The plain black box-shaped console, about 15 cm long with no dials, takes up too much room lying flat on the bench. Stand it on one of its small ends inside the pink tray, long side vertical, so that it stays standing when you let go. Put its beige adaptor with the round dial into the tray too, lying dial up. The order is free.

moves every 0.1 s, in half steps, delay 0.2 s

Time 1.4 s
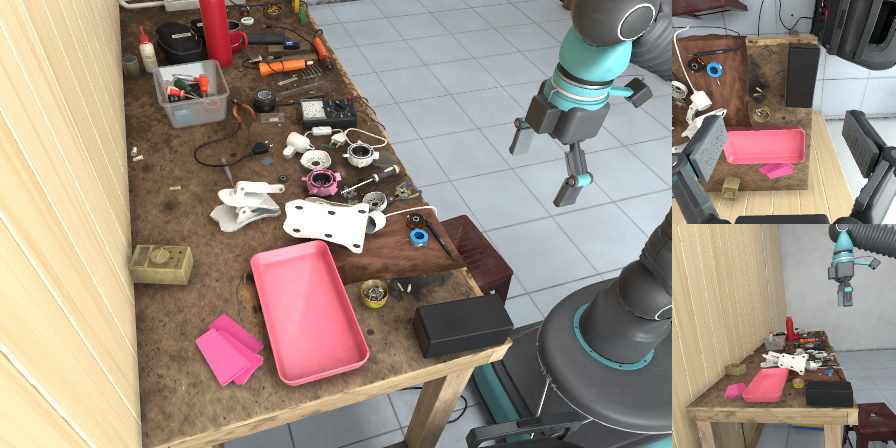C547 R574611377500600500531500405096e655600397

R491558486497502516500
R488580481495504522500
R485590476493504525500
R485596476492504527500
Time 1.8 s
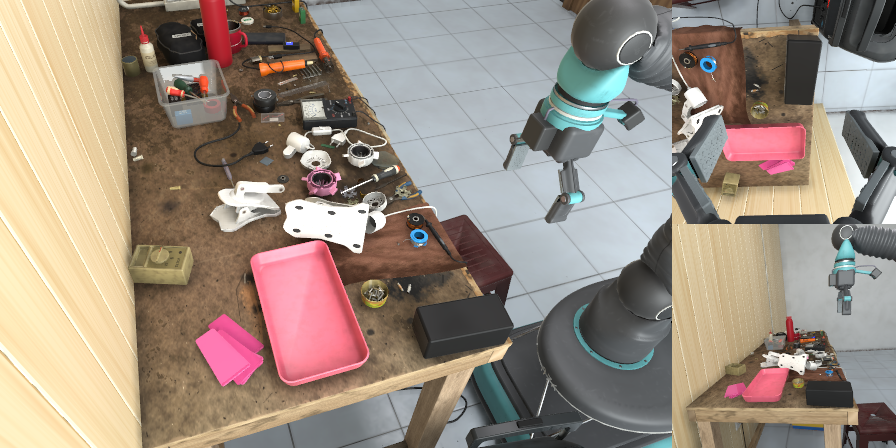C547 R571624374488599498529501404096e664600399

R485598476492504527500
R485600474492504527500
R487598475492504529500
R487594477492504527500
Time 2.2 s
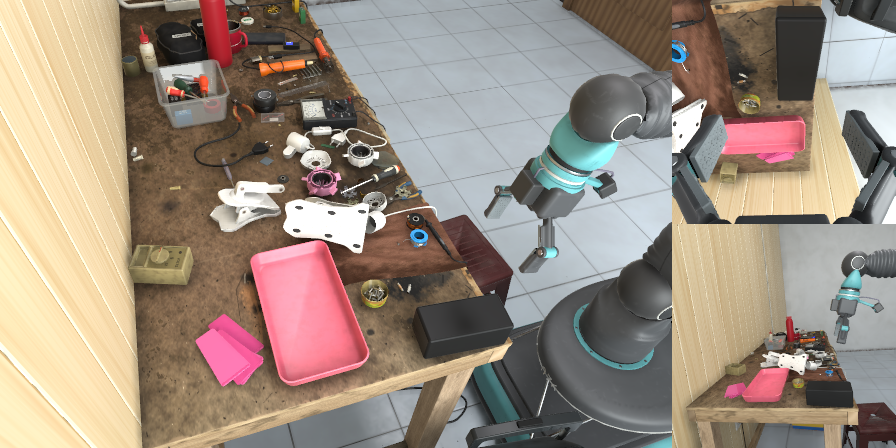C547 R568643369472596493526501403096e676600403

R486588479493504525500
R488576481493504521500
R493558484494502517500
R496532491
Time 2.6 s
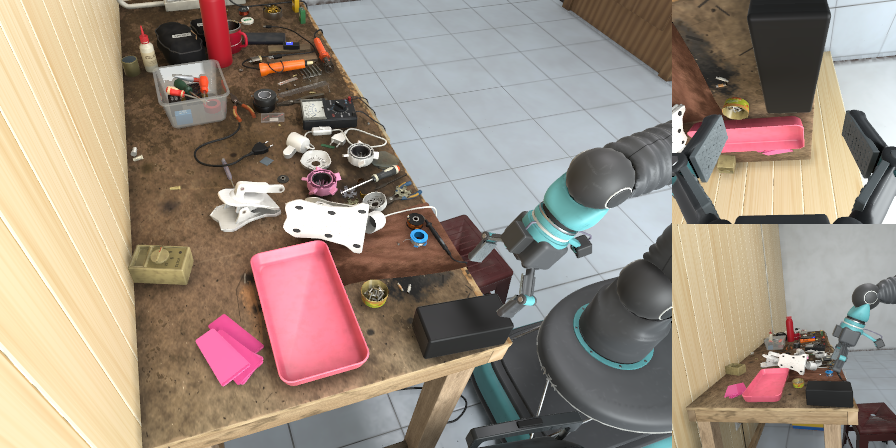C547 R565663364454588490522500403096e681600405

R498510498499500504500
R500502500
hold
R500504500
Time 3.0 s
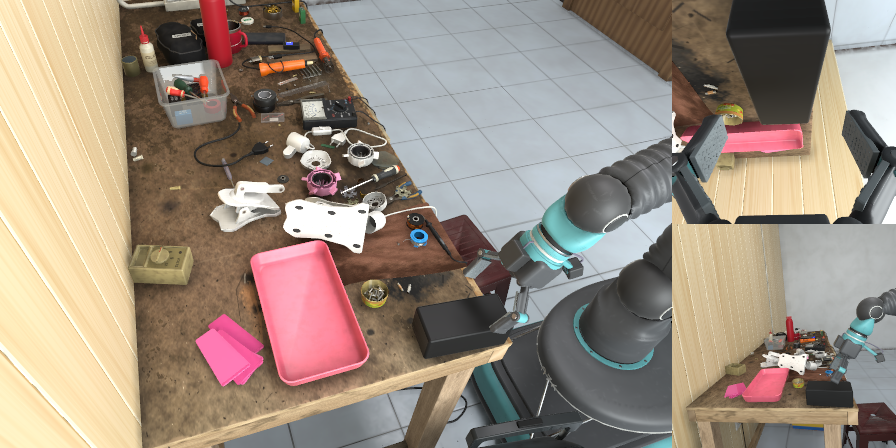C547 R565666364451587489522500403096e682600406

R494520501
R488538499500502500500
R486552499
R486556497
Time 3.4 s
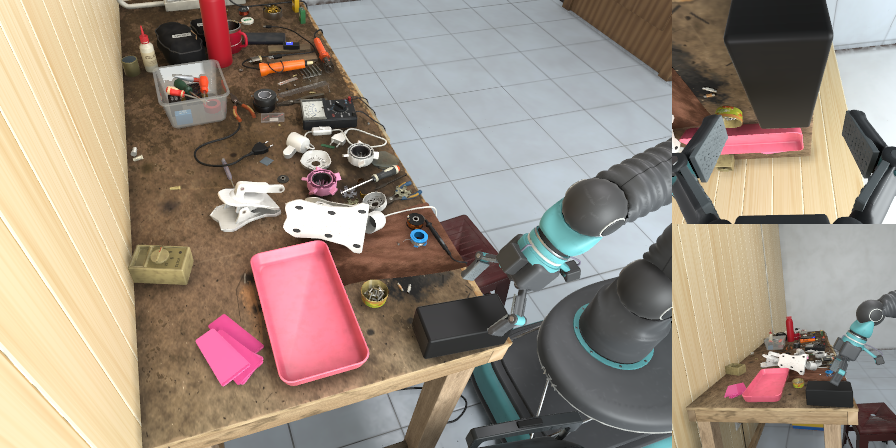C547 R564670364451587489522500402096e680600405

R486554497
R488544498
R492534498
R494524499
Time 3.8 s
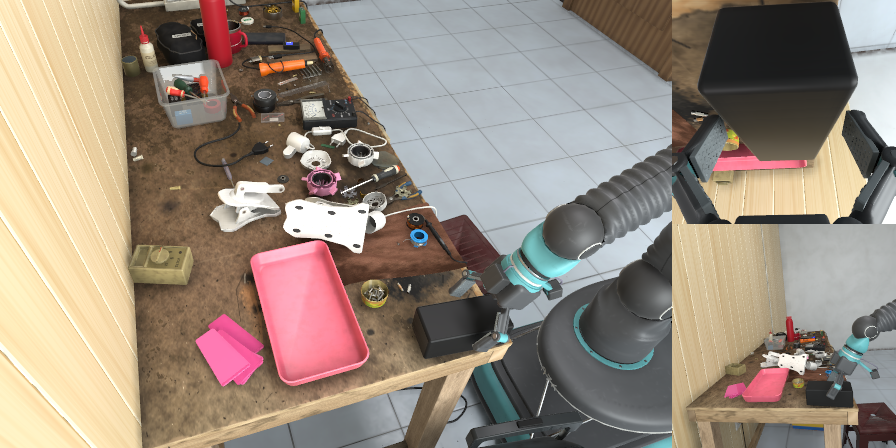C547 R561681363451587489522500402096e674600402

R496514499
hold
hold
R500500500500500500460
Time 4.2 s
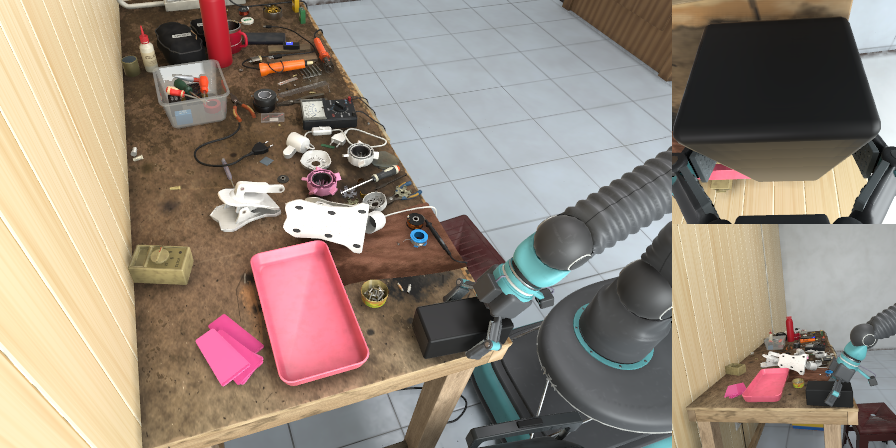C547 R560685363451587489521500402096e672600402

R500500500500500500460
R500500500500500500460
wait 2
R500498500500500500465
R500500500
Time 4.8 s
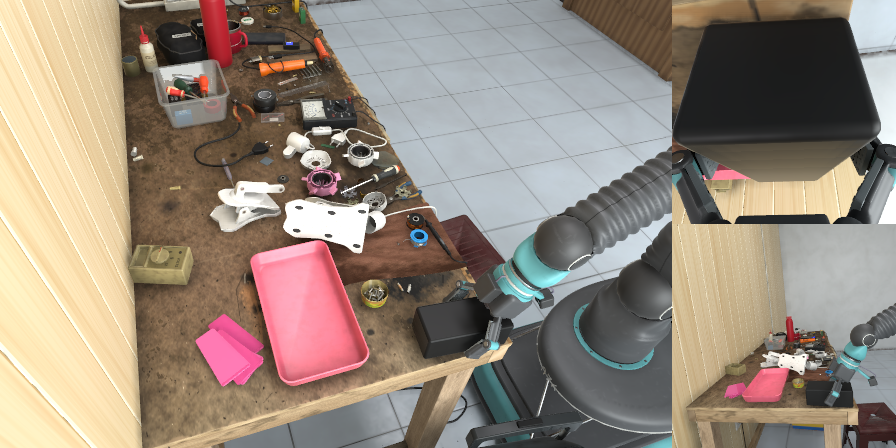C547 R560685363451587489521500402070e672600402

hold
hold
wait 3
R498478500498502500500
R496456501494504499500
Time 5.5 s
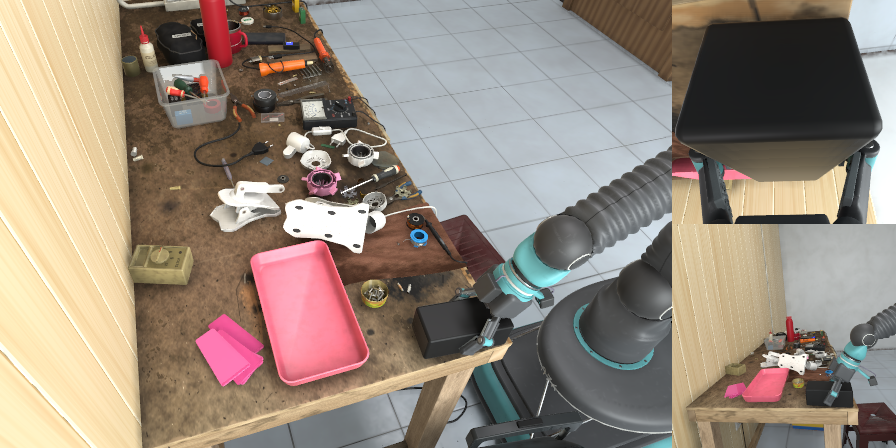C547 R560685363452587489521500402070e672600402

R490440500487508495500
R484436499479514492500
R478440499476518489500
R476446499474520486500
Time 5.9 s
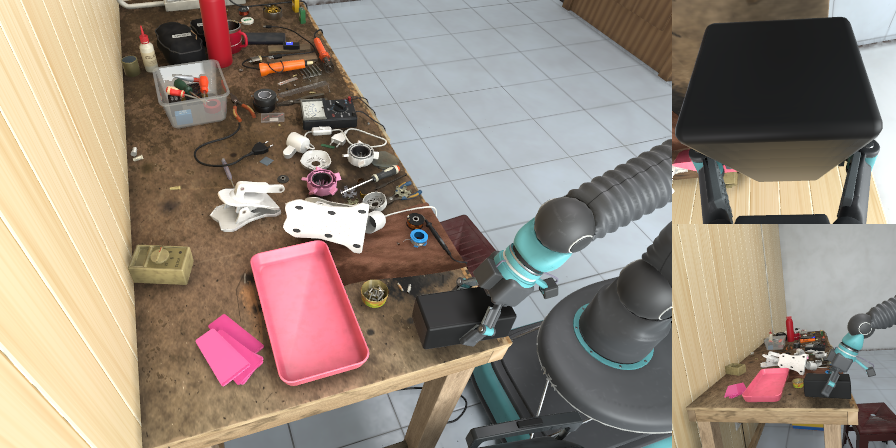C547 R558674363454587484515490402070e673600402

R476452499473522484500
R476454499472522486500
R476458499475520484500
R476458499475520484500
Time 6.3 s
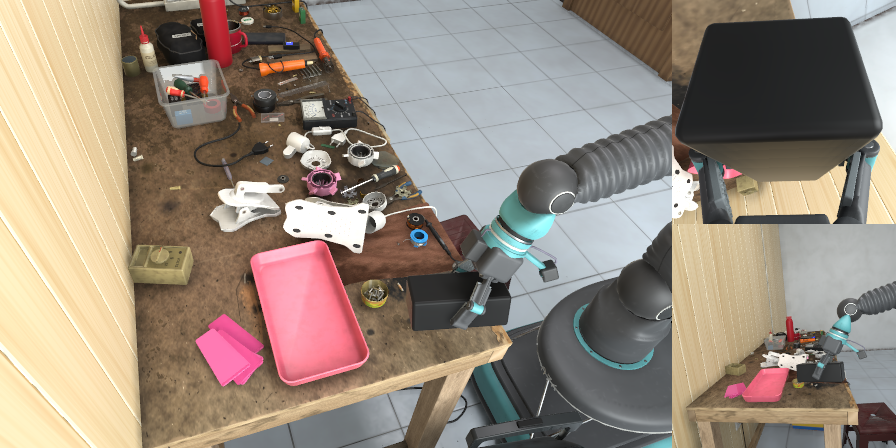C547 R552663362461588472495468406070e668600400

R474460499475520482500
R474464499475520482500
R474468497476520480500
R474470499476522480500
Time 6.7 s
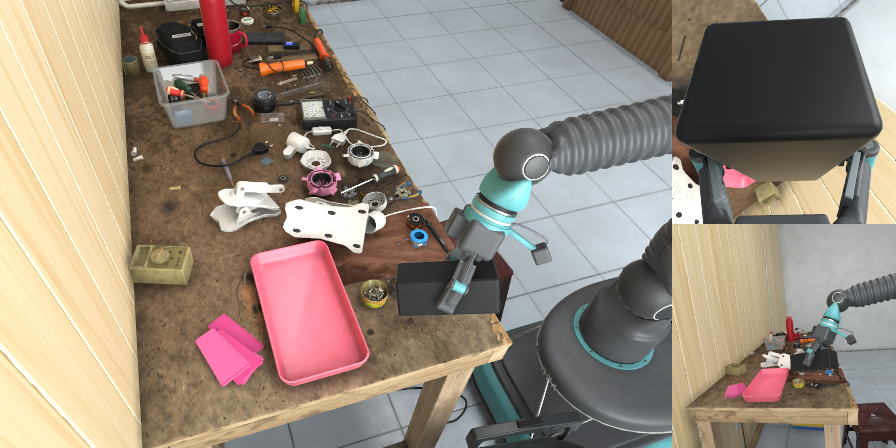C547 R547655362468587463478455414070e661600399

R470474498476520479500
R468476497476520479500
R468482495478520479500
R468484495478520479500
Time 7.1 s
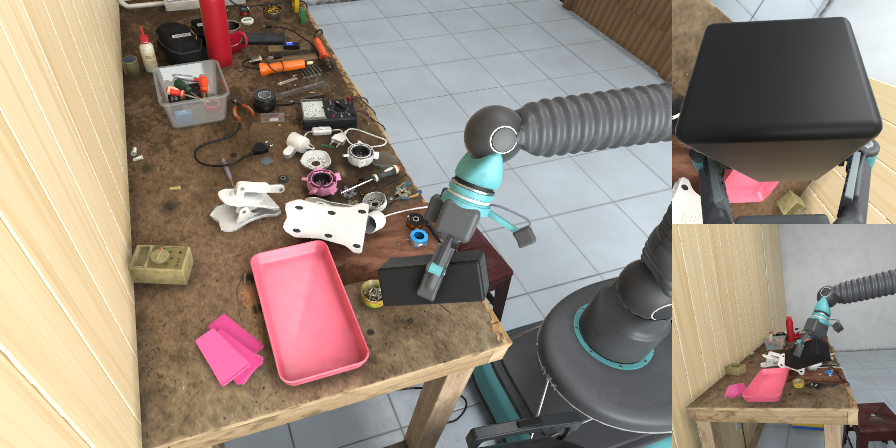C547 R541650361475584452457446428070e651601399

R464488494478518477500
R464492496478518477500
R462496496479518475500
R462498494479518475500
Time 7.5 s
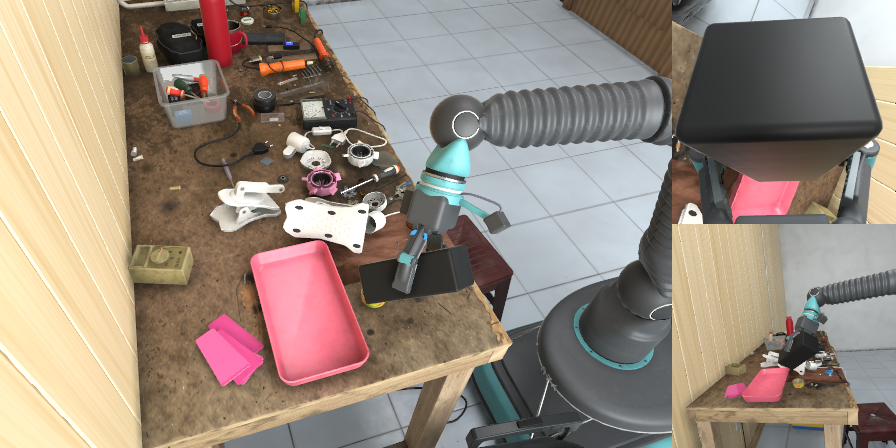C547 R532648360483579441436445446070e640603399

R458504493479518473500
R458506493481518473500
R456510495481516473500
R456512495481516473500
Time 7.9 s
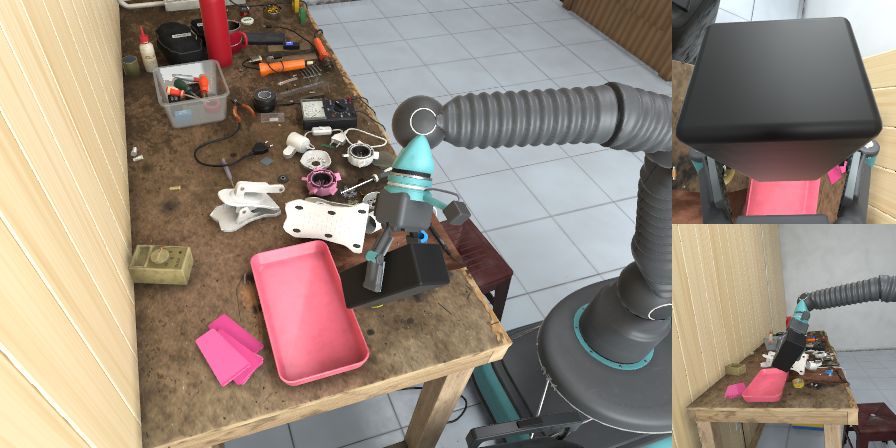C547 R524649358489573433421452461070e627608400

R454516494482516472500
R455518492482516472500
R455520492483514472500
R455522492483514472500
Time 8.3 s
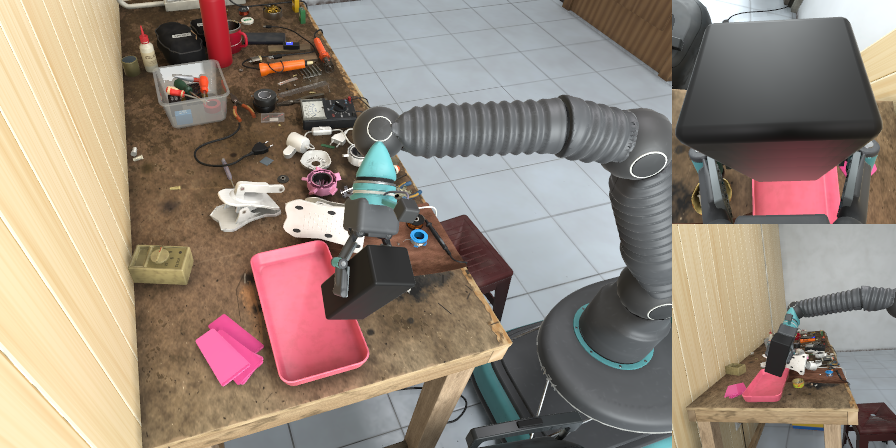C547 R514652357495565424408467477070e614615401

R455524492484514470500
R455528492484512470500
R457534493483510472500
R462540496487510475500
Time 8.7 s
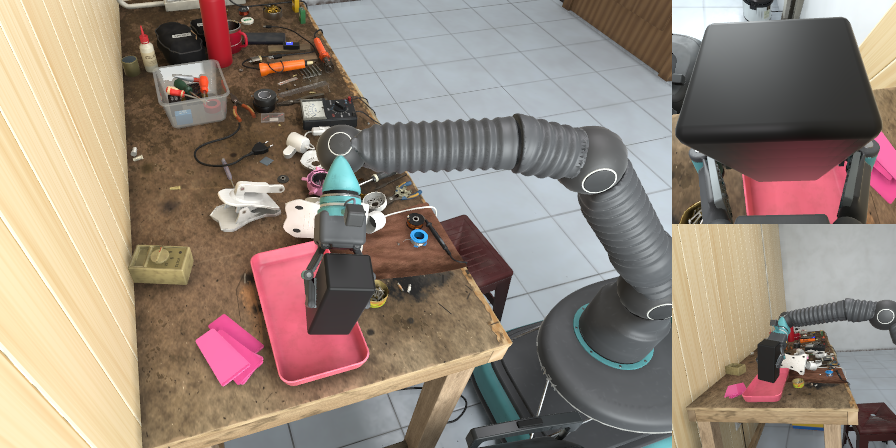C547 R503659355502555417401489490070e600625402

R476542499491506484500
R490540500495504493500
R496524499498502498500
R500506500
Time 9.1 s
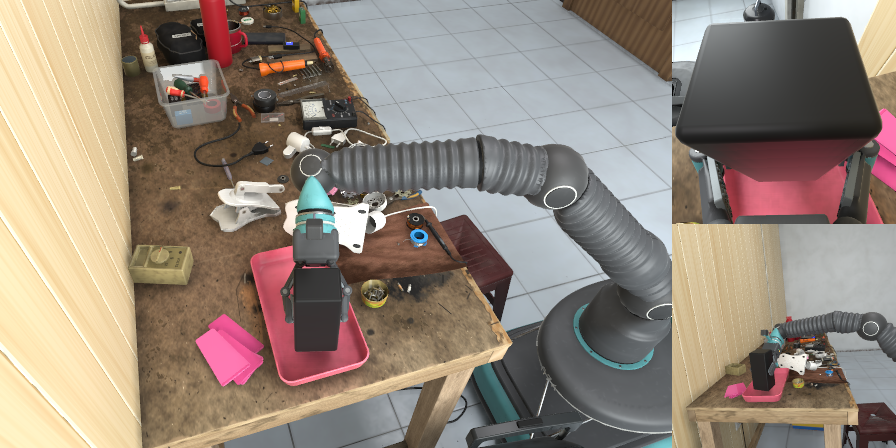C547 R499668354504550413400500495070e593632402

hold
hold
R500498500
R500502500
R500506500
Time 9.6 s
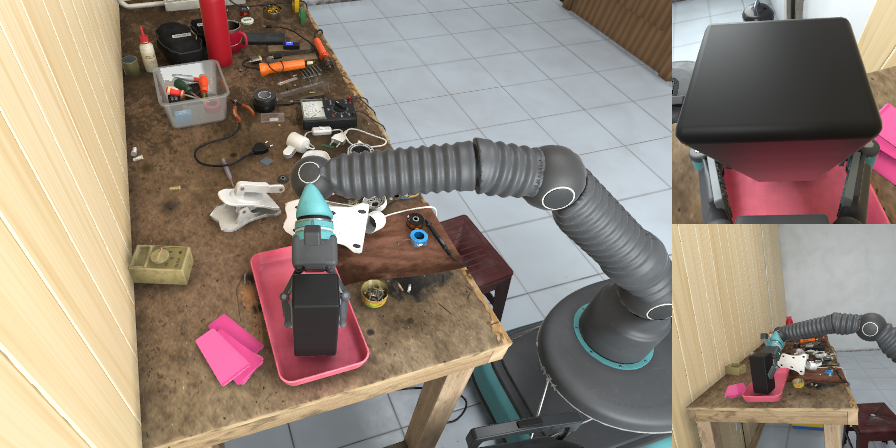C547 R499668354504550413400500495070e592633402

R502508500
R502506500
R500506502
R500506502
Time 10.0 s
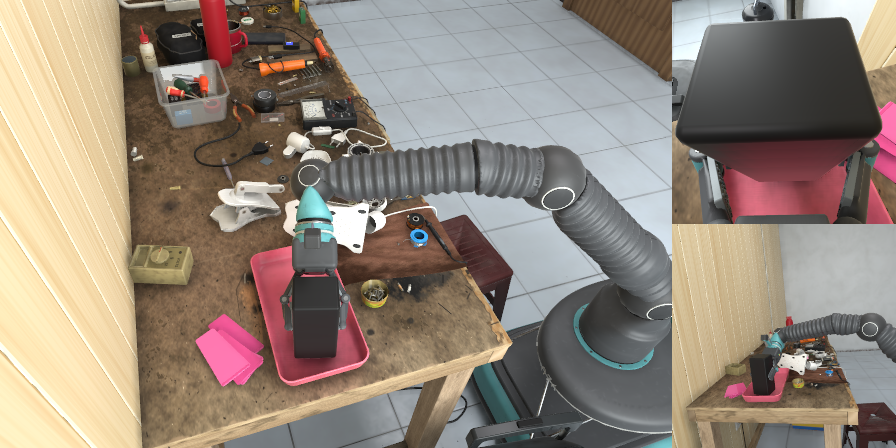C547 R499670354504550413400500495070e592633402

R502508500
R502508500
R500498500
hold
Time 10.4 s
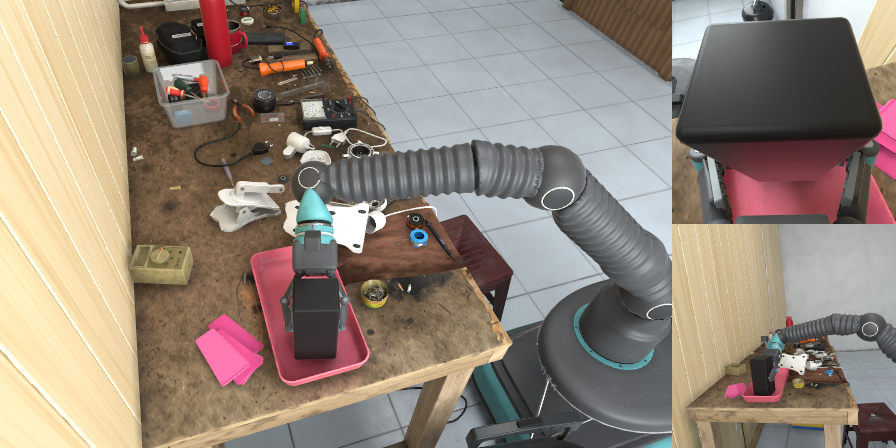C547 R499671354504550413400500495070e592633402

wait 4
R500500500500500500522
hold
hold
hold
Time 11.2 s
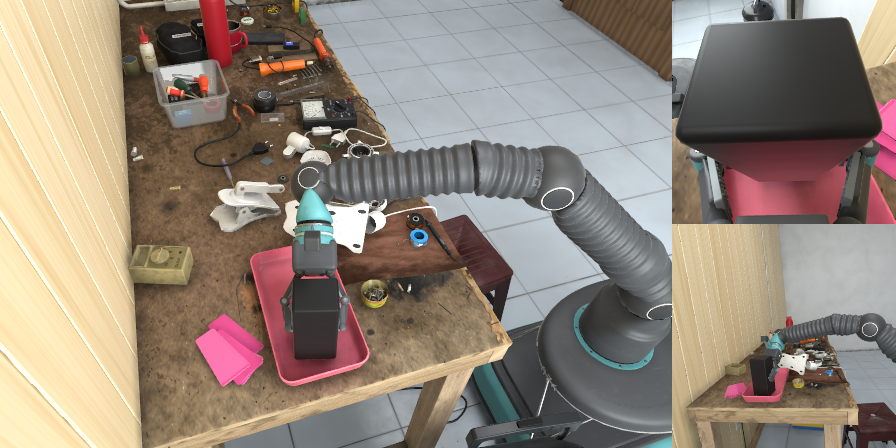C547 R499671354505550414400500495070e592633402

hold
hold
R502496502
R501482516
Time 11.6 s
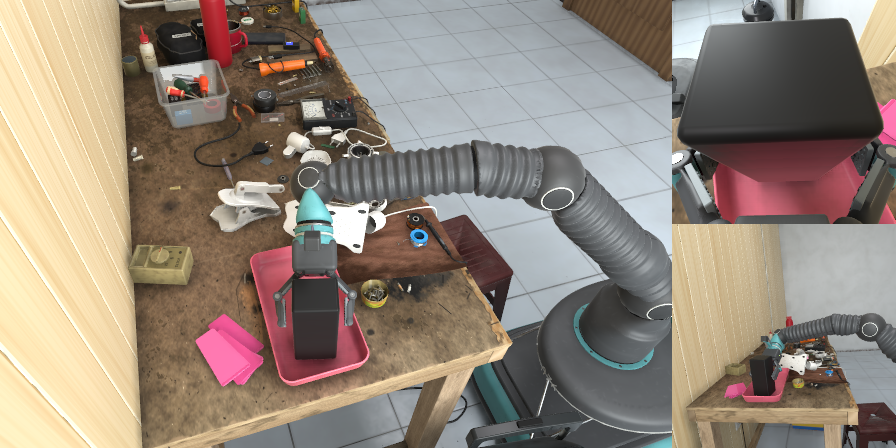C547 R499671354505550414400500495092e592633402

R497464532
R494448548500502500500
R490438557502504498500
R478438565509512496500
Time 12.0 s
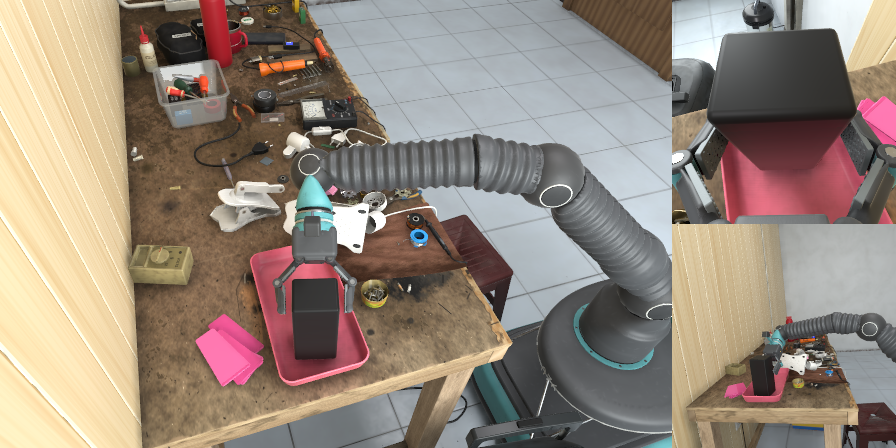C547 R498662362504550414400500496092e592633405

R464448564516522493500
R455466556516528493500
R452484543515530495500
R451500530515532495500
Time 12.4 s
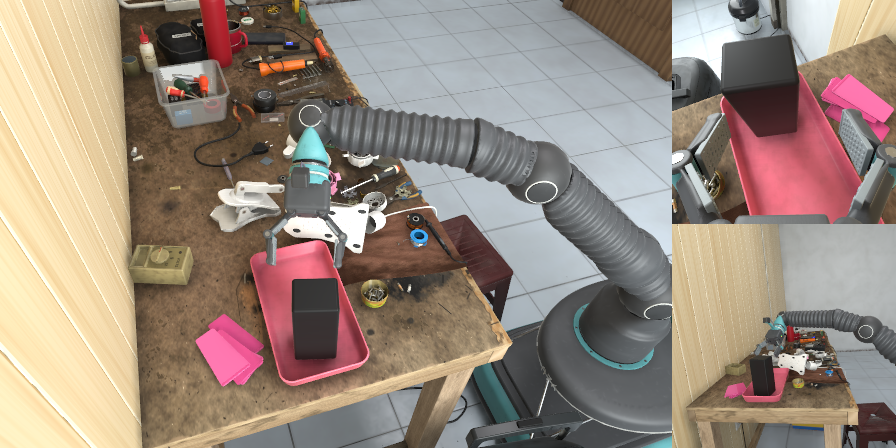C547 R490653375492559420401504512092e589638410

R452506523515534495504
R451510518515536497500
R451512518513536499500
R452514516510538500500
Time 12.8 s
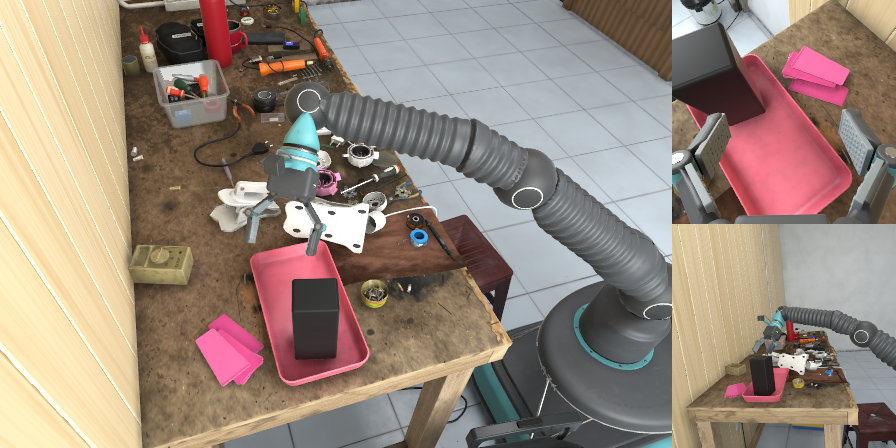C547 R481654380478567430406505534092e586641410

R450516516508538502500
R452514514507538504500
R452516516505538505500
R452512514505538507500
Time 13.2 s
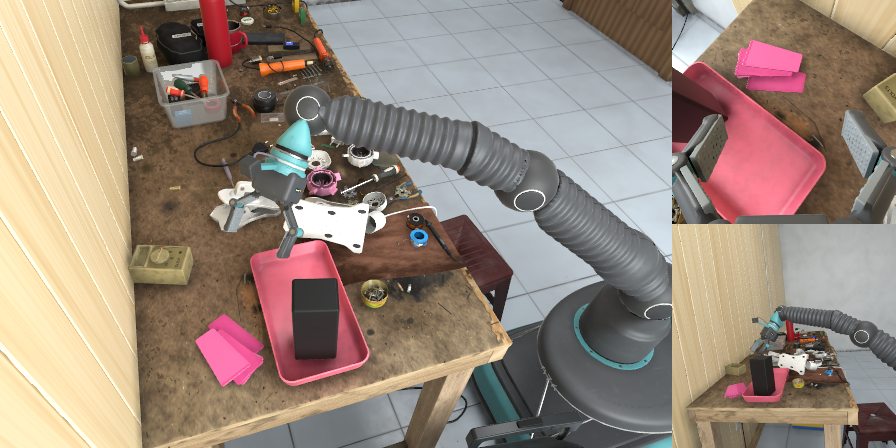C547 R470657383460571443419502559096e586640408

R452514516503538507500
R452514514500536508500
R452512516500536510500
R452514514498536512500
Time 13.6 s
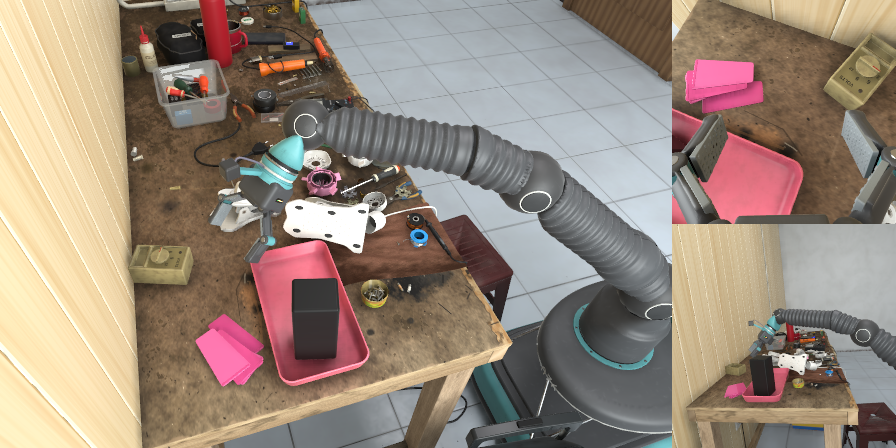C547 R458660387441569459441497580096e587639406

R452514514495536513500
R454514517495536513500
R454514517493536515500
R454512515492532517500
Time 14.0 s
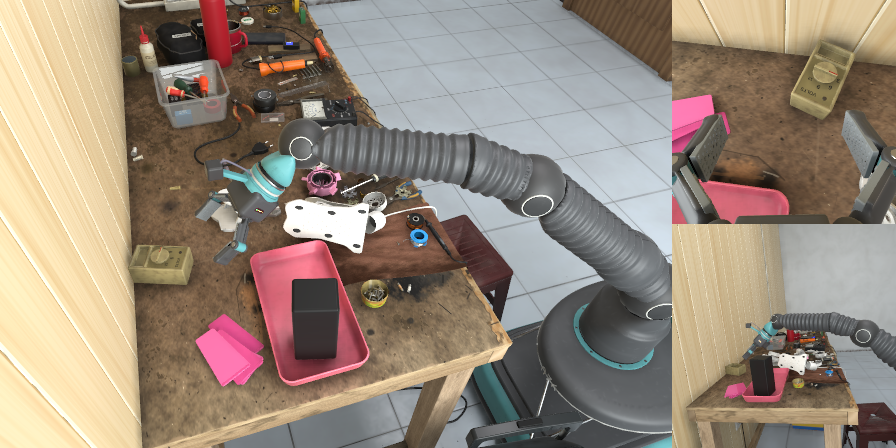C547 R448663391426562474464497593096e587639403

R456512513492528517500
R465510511492524517500
R474508509493520513500
R485504503496510507500
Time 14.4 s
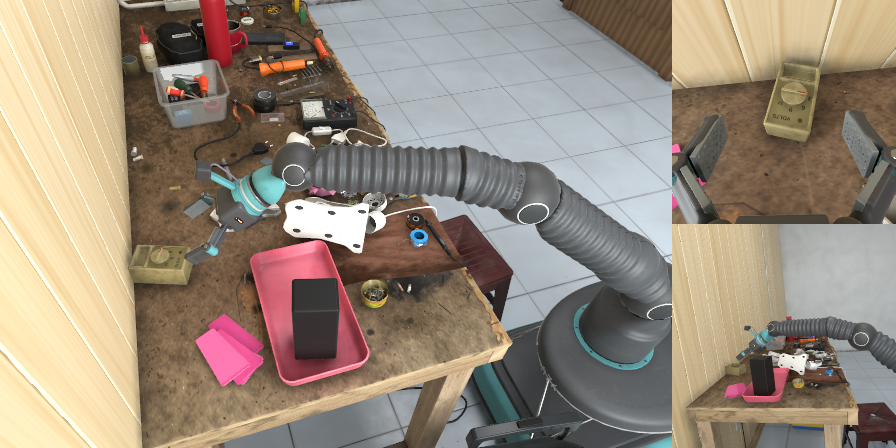C547 R440665394417553485481499598096e585642402

hold
hold
hold
R490518498500502500500
R479538493500504500500
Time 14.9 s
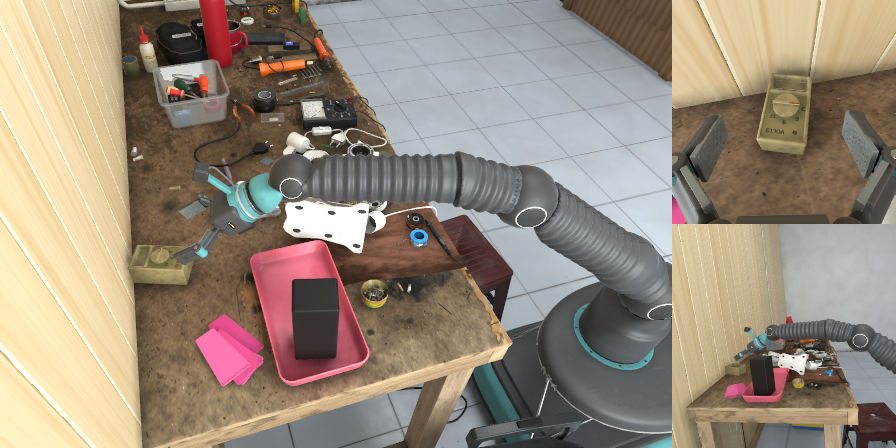C547 R438665394414550488486500599096e584642401

R473552492500504500500
R473550494
R474546497
R476540497
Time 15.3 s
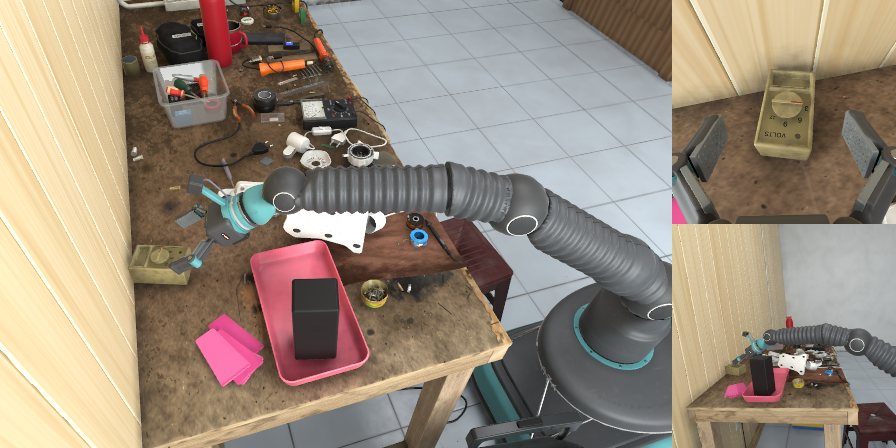C547 R434673393414550490488500599096e579650400

R482530498
R486524499
R494512501
R498504500
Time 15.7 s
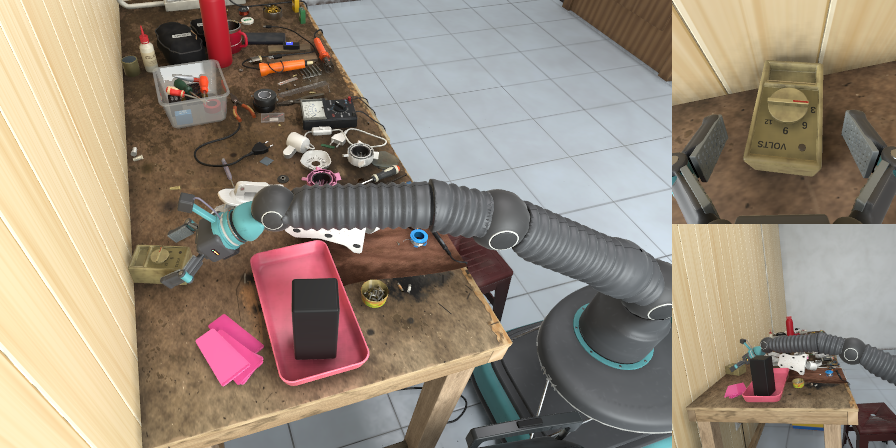C547 R429682392414550490488500599096e575657399

hold
R500500500502500500460
R500500500502500500460
R500498500500500500460
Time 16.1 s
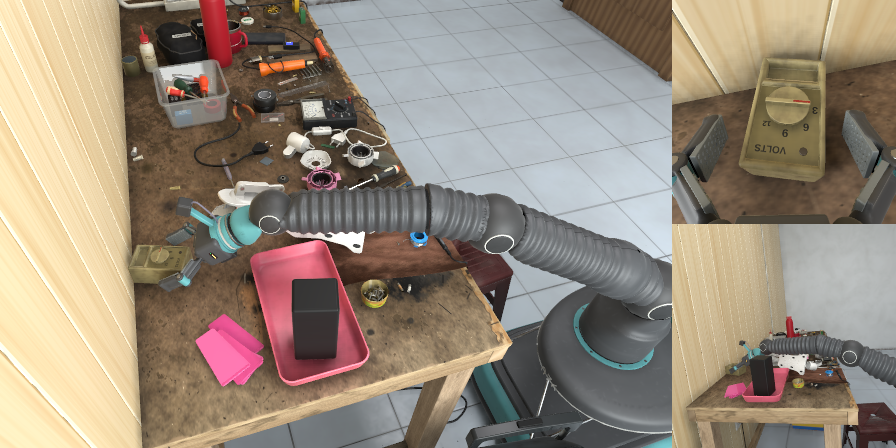C547 R429683392414550490488500599096e575658399

R500498500498500500460
R500500500500500500460
R500502500500500500475
hold
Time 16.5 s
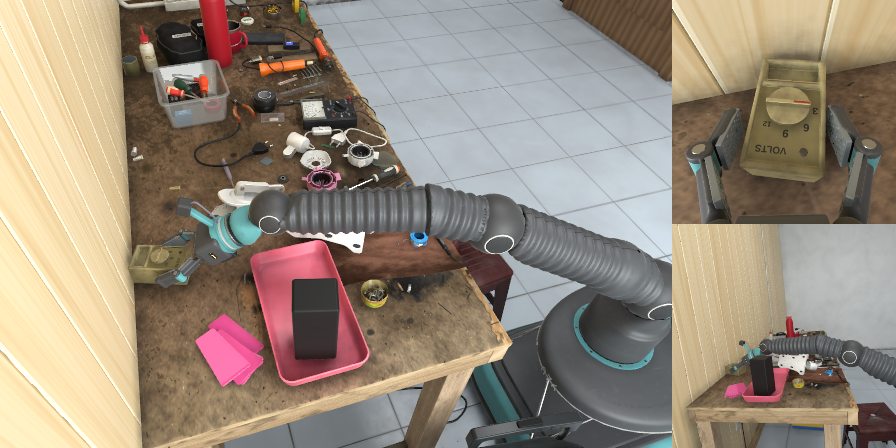C547 R429682392414550490488500599059e575658399

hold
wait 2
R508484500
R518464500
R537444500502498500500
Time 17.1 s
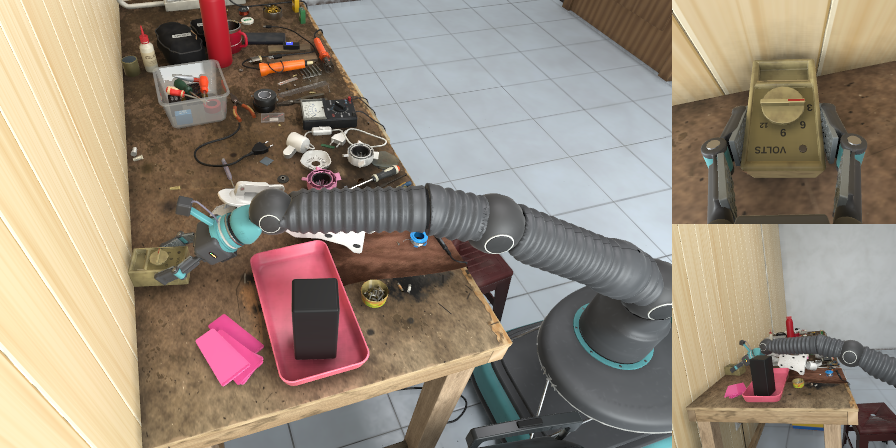C547 R429682392414550490488500599058e576657399

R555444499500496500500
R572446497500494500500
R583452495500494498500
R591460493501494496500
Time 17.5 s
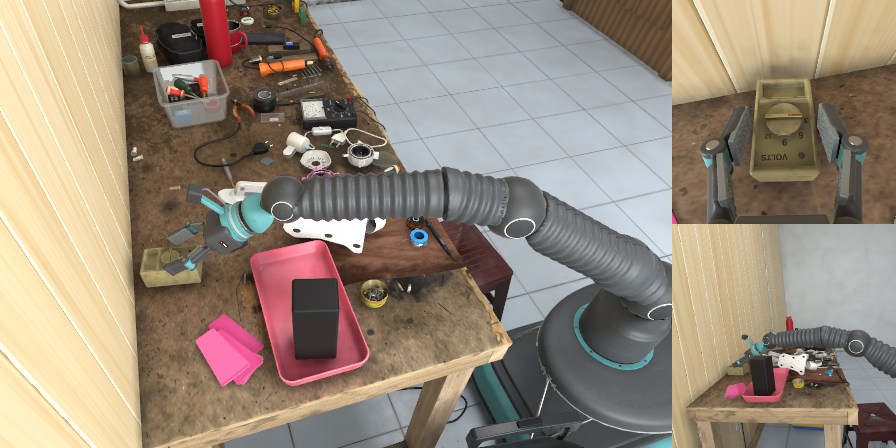C547 R440670392414549488486500599059e587639400

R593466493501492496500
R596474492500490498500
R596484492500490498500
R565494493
